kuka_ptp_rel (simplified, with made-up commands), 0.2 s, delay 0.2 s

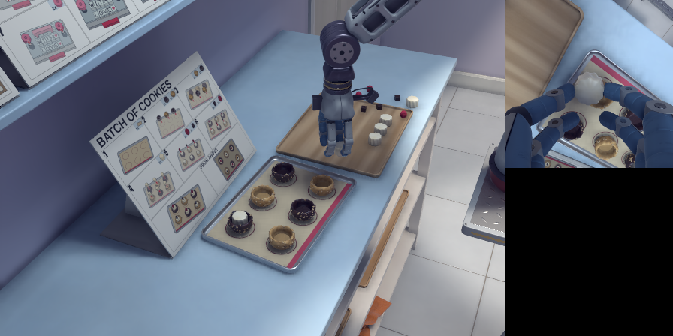R joints -27 16 118 -1 46 -97, 699 204 978, 1 -1 -100, -57 82 -1, 28, tips 18 -21 147, 18 23 146, -18 20 145, -18 -20 146. Torso joints 385. Camera 328 1240 1743, 39 -69 -60, -88 -46 -5

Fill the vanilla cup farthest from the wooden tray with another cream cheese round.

PTP_REL {A1 -3.84, A2 3.41, A3 -5.41, A4 -0.02, A5 2.02, A6 3.84}
GRIP(12.8)
